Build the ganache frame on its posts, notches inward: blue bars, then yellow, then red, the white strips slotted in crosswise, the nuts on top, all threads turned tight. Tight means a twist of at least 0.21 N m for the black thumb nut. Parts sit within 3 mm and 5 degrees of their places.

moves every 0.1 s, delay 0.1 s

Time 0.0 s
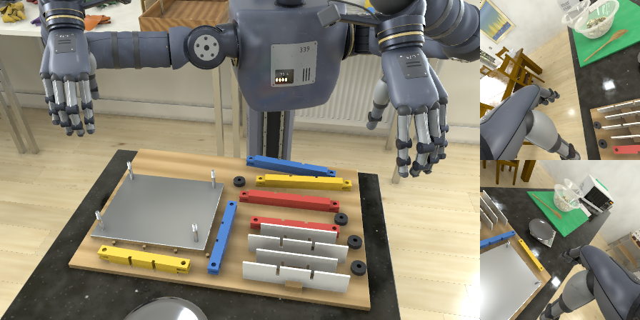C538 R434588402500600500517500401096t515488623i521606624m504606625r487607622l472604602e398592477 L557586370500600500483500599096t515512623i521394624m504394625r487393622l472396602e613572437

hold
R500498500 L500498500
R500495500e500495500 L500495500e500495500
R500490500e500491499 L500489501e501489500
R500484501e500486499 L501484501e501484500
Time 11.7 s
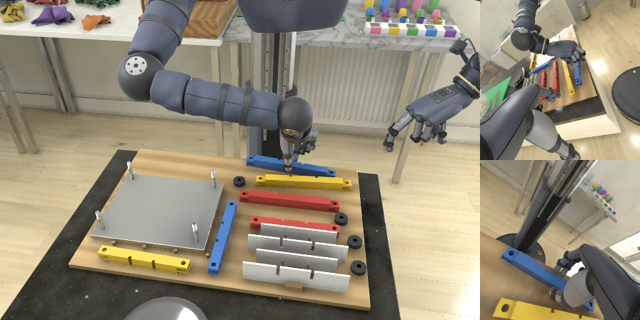C538 R531648436500600500530500596026t515526624i523568625m506567625r490540566l478539560e453586428 L594621419500600500599500512096t515512623i524395624m506394625r490460567l479461560e663566484

hold
hold
Rt500505500i500496500m500496500
hold
Rt500505500i500496500m500496500
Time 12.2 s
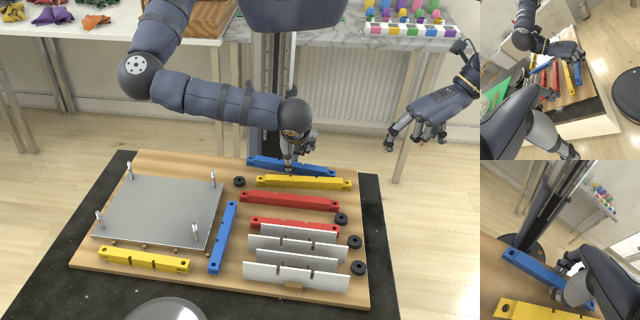C538 R531648436500600500530500596021t515529624i523565625m506564625r490540566l478539560e453586428 L594621419500600500599500512096t515512623i524395624m506394625r490460567l479461560e663566484

Rt500499500i500495500m500496500
Rt500499500m500495500
Rt500501500i500499500m499500500
Rt501513497i500498499m500498499r500500499l501500499
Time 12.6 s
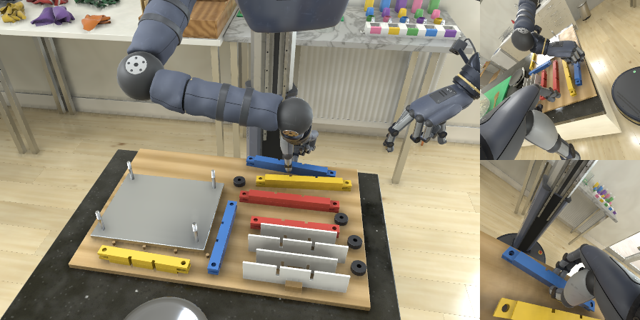C538 R531648436500600500530500596018t515528625i523561625m506561625r490540566l478539560e453586428 L594621419500600500599500512096t515512623i524395624m506394625r490460567l479461560e663566484

Rt502524492i499493497m499494496r500500497l501500497
Rt503529488i498488495m500488494
Rt503526490i498486495m499487494r500500497
R500498500i498485495m499486494r500500497l501500498
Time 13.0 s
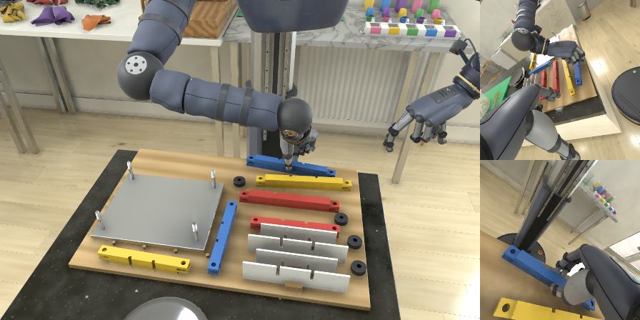C538 R531648436500600500530500596014t515533624i524562625m507562625r490540563l479539557e453586428 L594621419500600500599500512096t515512623i524395624m506394625r490460567l479461560e663566484

R500496500l501500498
R500489500i498486495r500500497l500500498
R499481500t503526489r500500497l500500498
R499478500
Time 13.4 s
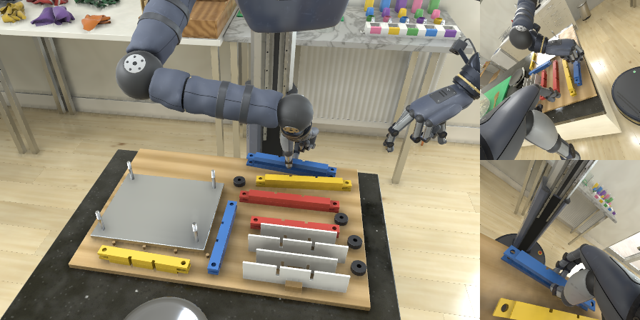C538 R531644436500600500530500596014t515532624i524562625m506562625r490540560l479540554e452584427 L594621419500600500599500512096t515512623i524395624m506394625r490460567l479461560e663566484

R500481501r500501498l500501498
R500488501
R500494500
Rr499501499l500501499
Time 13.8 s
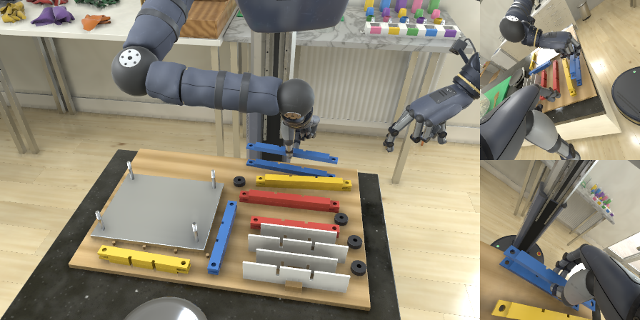C538 R530638436500600500530500596014t515533624i524562625m506562625r491541558l479540552e451582427 L594621419500600500599500512096t515512623i524395624m506394625r490460567l479461560e663566484

hold
hold
Rt502526490r500501499l501498502
hold
hold
Rl502498501
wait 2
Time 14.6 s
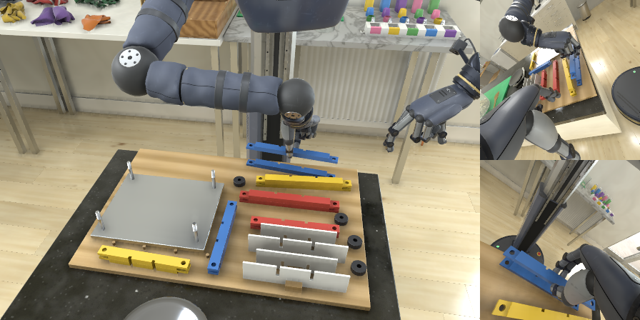C538 R531638436500600500530500596014t515532624i524562625m506562625r490542557l480538554e451582427 L594621419500600500599500512096t515512623i524395624m506394625r490460567l479461560e663566484

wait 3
R499495500
R497490498
R489486492500499500500
R479486485
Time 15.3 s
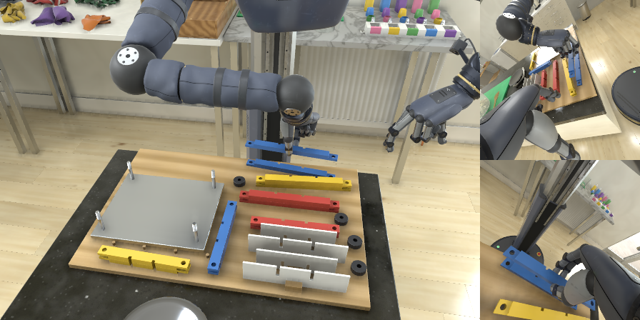C538 R529635435500600500529500596014t515532624i524562625m506562625r490542557l480538554e449580426 L594621419499600500599501512096t515512623i524395624m506394625r490460567l479461560e663566484

R466488476501498500500
R455492468501498500500
R448496463501498500500e470482508
R445499460500497500500e473482508
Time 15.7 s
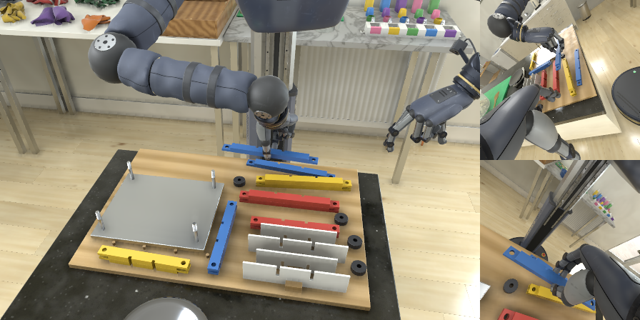C538 R511631423500600501527499596014t515532624i524562625m506562625r490542557l480538554e438574429 L594621419499600500599501512096t515512623i524395624m506394625r490460567l479461560e663566484

R444500459500497500500e478485508
R444500460500497501500e483489507
R444500460500497501500e488489504
R444500460500497501500e492489501
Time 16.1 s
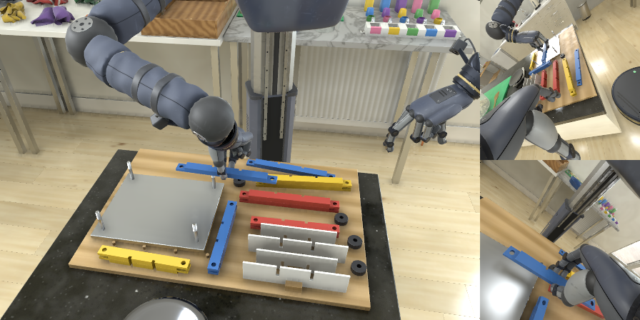C538 R486631406500600501522499597014t515532624i524562625m506562625r490542557l480538554e430568432 L594621419500600500599501512096t515512623i524395624m506394625r490460567l479461560e663566484

R444500459500497501500e497490498
R445500460500497501500e502493496
R450502464500497501500e507495493
R458503470500498501500e510496491
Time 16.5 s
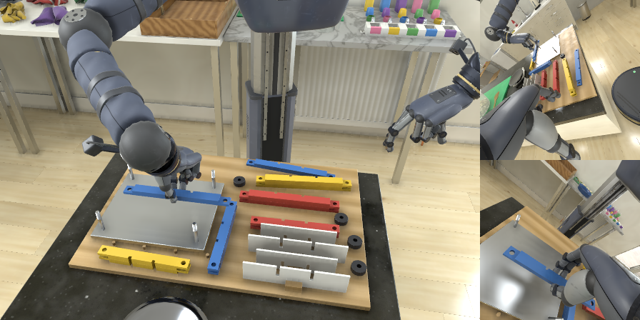C538 R463631389501600502519498598014t515532624i524562625m506562625r490542557l480538554e430565431 L594621419500600500599500512096t515512623i524395624m506394625r490460567l479461560e663566484

R471505479
R483506486500499501500
R492506493
R498504498
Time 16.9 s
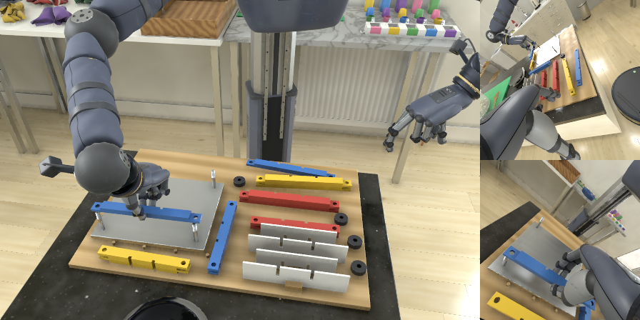C538 R454633383500600503517497598014t515532624i524562625m506562625r490542557l480538554e434565428 L594621419500600500599500512096t515512623i524395624m506394625r490460567l479461560e663566484

hold
R501501500
hold
R500500500
hold
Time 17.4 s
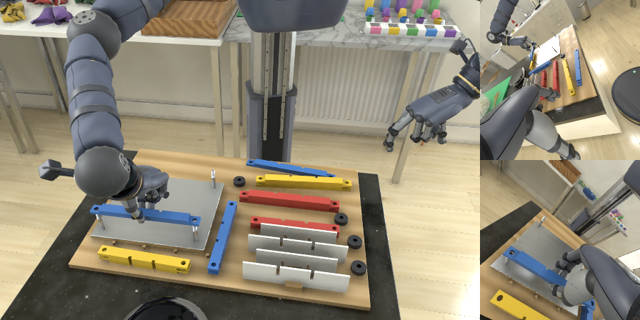C538 R454634383500600502517498598014t515532624i524562625m506562625r490542557l480538554e434565428 L594621419500600500599500512096t515512623i524395624m506394625r490460567l479461560e663566484

R499501501
R499502502
R499503501
R499503500
R500503500
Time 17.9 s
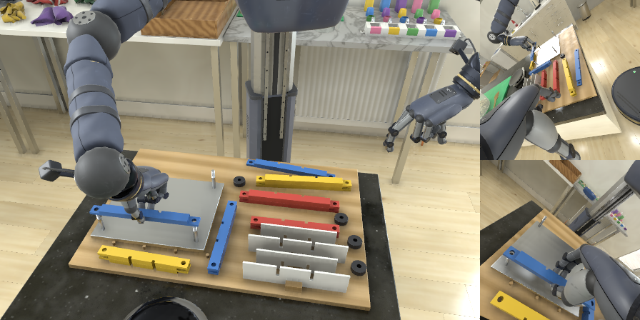C538 R453635383500600502517498598014t515532624i524562625m506562625r490542557l480538554e434566428 L594621419500600500599500512096t515512623i524395624m506394625r490460567l479461560e663566484

R500503500
R500502500
hold
R500500501
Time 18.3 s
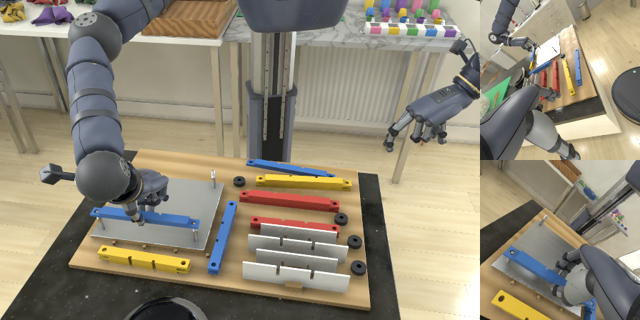C538 R453636383500600503517498598014t515532624i524562625m506562625r490542557l480538554e435566428 L594621419500600500599500512096t515512623i524395624m506394625r490460567l479461560e663566484

hold
R500500500
R500504500
R501508500500501500500
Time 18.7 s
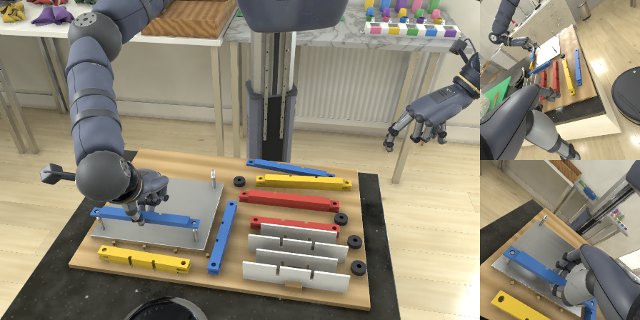C538 R453636383500600502517498598014t515532624i524562625m506562625r490542557l480538554e435567428 L594621419500600500599500512096t515512623i524395624m506394625r490460567l479461560e663566484

R501508499
R502506498
R501505500
R500503501
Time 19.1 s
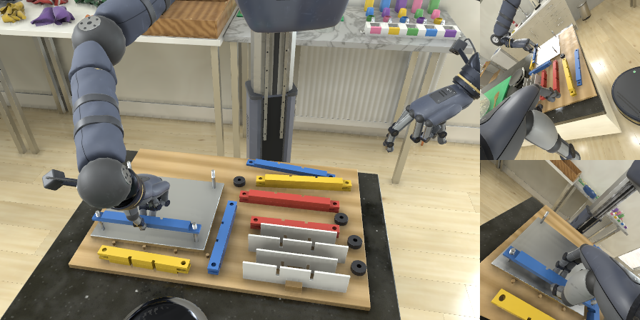C538 R453640383500600503518497598014t515533624i524562625m506562625r490542557l480538554e437568427 L594621419500600500599500512096t515512623i524395624m506394625r490460567l479461560e663566484

R499501501
R499501502
R499501502
R499500502
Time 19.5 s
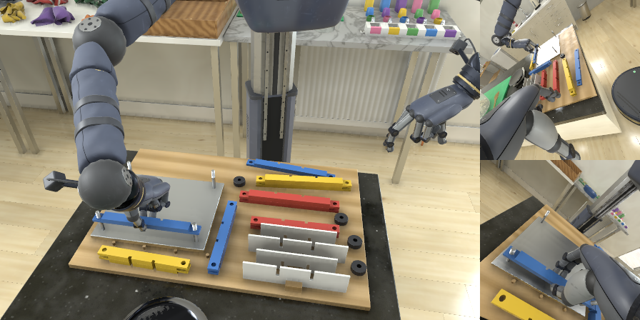C538 R453640383500600502518498598014t515532624i524561625m506562625r490542557l480538554e436568428 L594621419500600500599500512096t515512623i524395624m506394625r490460567l479461560e663566484

R500501501
R501502500
hold
hold
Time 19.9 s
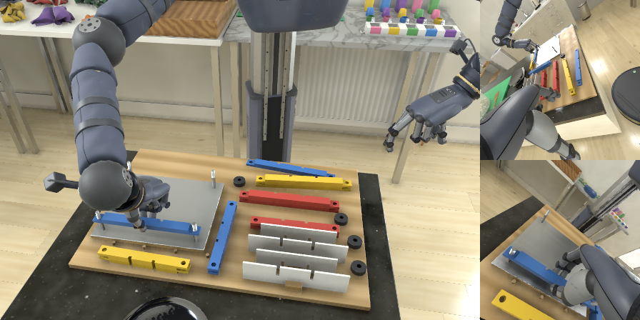C538 R453641383500600503518498598014t515532624i524561625m506561625r490542557l480538554e436569428 L594621419500600500599500512096t515512623i524395624m506394625r490460567l479461560e663566484

hold
R500504499
R500510499
R500513499
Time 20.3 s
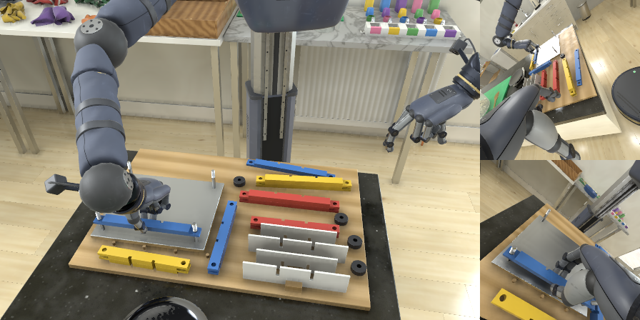C538 R453643383500600503518497598014t515532624i524561625m506561625r490542557l480538554e438570427 L594621419500600500599500512096t515512623i524395624m506394625r490460567l479461560e663566484

R499514499
R499511500
R500507500499500500500
hold
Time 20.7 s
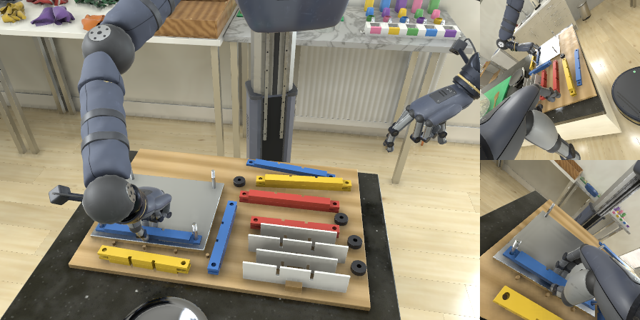C538 R453648383500600502518498598014t515532624i524561625m506562625r490542557l480538554e440572427 L594621419500600500599500512096t515512623i524395624m506394625r490460567l479461560e663566484

hold
hold
Rt501514496i499493498m500493497l500500501
Rt500501500i500499500m500499500l500500501
Rt500499500i500502500m500501500l501500500
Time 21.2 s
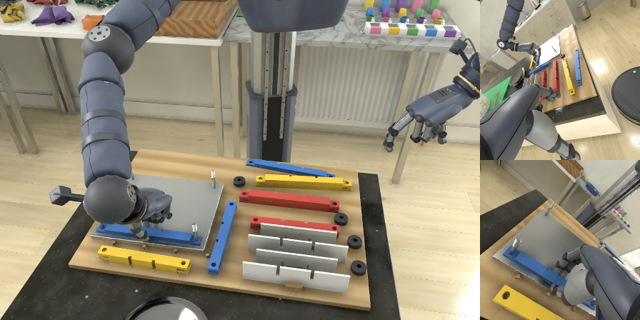C538 R453648383500600502518498598015t515532624i524561625m506562625r490542557l479538554e440572427 L594621419500600500599500512096t515512623i524395624m506394625r490460567l479461560e663566484

Rt500498500i500503500m500503500l501500500
R499501500t500497500i500504500m500504500
Rt500495500i500504500m500505500r500499502l500500501
R500500500t500496500m500503500r500499504l500500502
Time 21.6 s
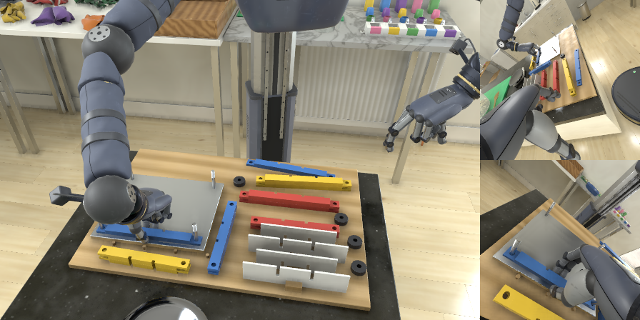C538 R453648383500600502518498598021t515528624i524565625m506565625r490542557l480538554e440572427 L594621419500600500599500512096t515512623i524395624m506394625r490460567l479461560e663566484

Rl500501504
Rr500499506
Rt501500500
R500498500m501500500r500500505l500500501
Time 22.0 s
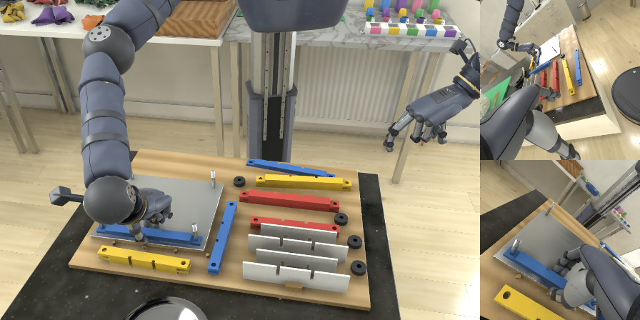C538 R453648383500600502518498598027t514525624i524567625m506568625r490540562l479538558e440572427 L594621419500600500599500512096t515512623i524395624m506394625r490460567l479461560e663566484

R500495500r500500502l500500501
R502490502r500500502
R505485504l500501501
R513483510
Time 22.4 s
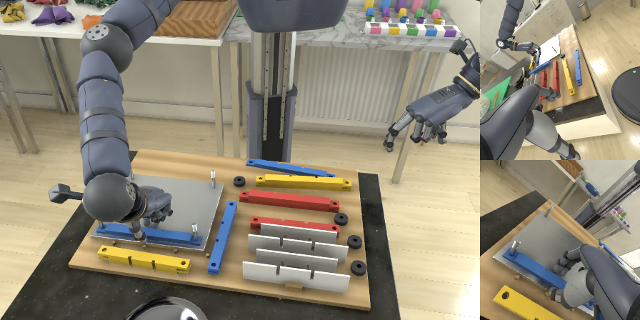C538 R454645383500600502518498598027t515525624i524567625m507568625r490540566l479538559e437570428 L594621419500600500599500512096t515512623i524395624m506394625r490460567l479461560e663566484

R524484518500501500500e484493507
R537489526500502500500e485496509
R547494533500502500500e489501509
R553498539500503500500e494506507
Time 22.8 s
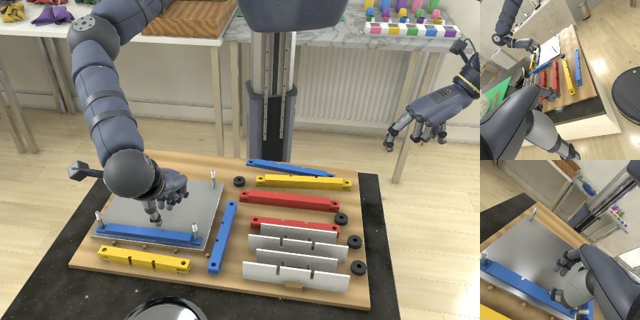C538 R466639391499600501520499598027t515525624i524567625m507568625r490540566l479539560e431569431 L594621419500600500599500512096t515512623i524395624m506394625r490460567l479461560e663566484

R556499540500503499500e499508504
R556500540500503499500e505510501
R557500540500503499500e510511498
R557500540
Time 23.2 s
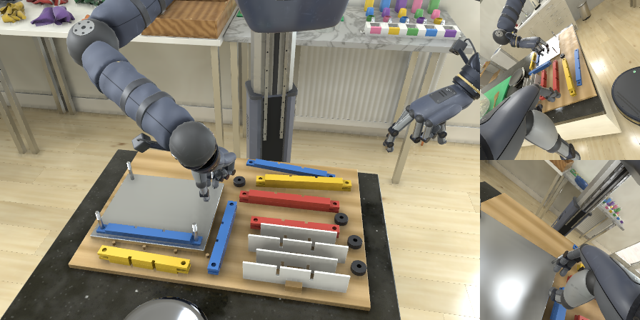C538 R490639408499600501523500597027t515525624i524567625m507568625r490540566l479539560e433573432 L594621419500600500599500512096t515512623i524395624m506394625r490460567l479461560e663566484

R557500540500502499500
R556501540500503499500
R555501539500503500500
R549502535500502500500
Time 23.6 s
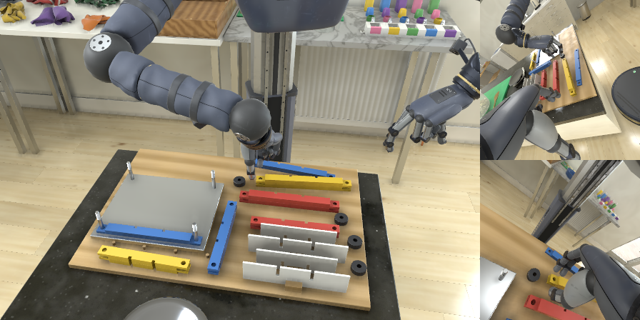C538 R514639425500600500527500596027t515525624i524567625m507568625r490540566l479539560e443580429 L594621419500600500599500512096t515512623i524395624m506394625r490460567l479461560e663566484

R540504529500502499500e525511494
R527505520
R515505511
R507503505
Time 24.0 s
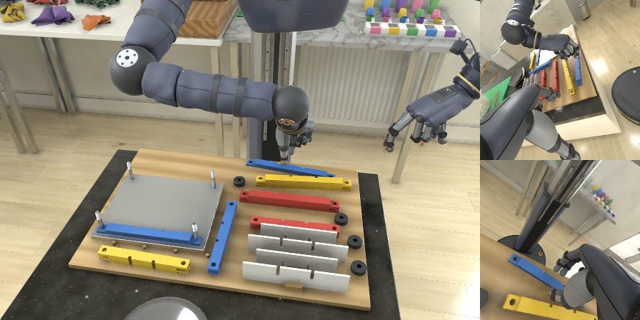C538 R530641435500600500529500596027t515525624i524567625m507568625r490540566l479539560e451584427 L594621419499600500599501512096t515512623i524395624m506394625r490460567l479461560e663566484

hold
hold
hold
R500504500
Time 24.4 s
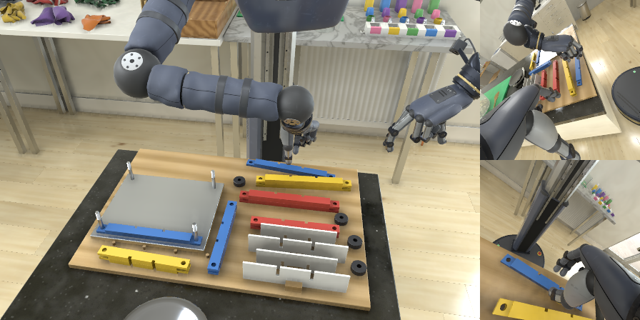C538 R531642436500600500529500596027t515525624i524567625m507568625r490540566l479539560e452584427 L594621419500600500599500512096t515512623i524395624m506394625r490460567l479461560e663566484

R500508500500501500500
R500513500
R500516500
R500516500
